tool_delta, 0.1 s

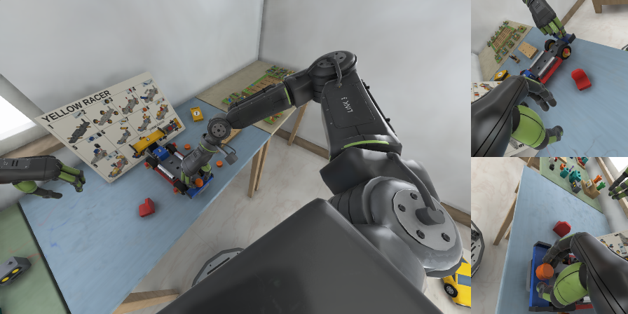R -127 495 287, -1 100 0, -87 -1 -49, 31, tips 15 24 124, 24 70 125, 6 70 125, -10 41 62, -22 40 56. L -467 404 201, -1 100 0, -84 -1 -55, 33, tips 16 -23 124, 24 -70 126, 6 -71 125, -10 -41 66, -21 -39 59. Base. Camera 583, 0 78 62, 100 0 0

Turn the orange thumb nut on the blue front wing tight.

R500500501500500460499t500500500i500500500m499500500r500500500l501500500 L500499500500500500499t500500500l501500499 B500500500
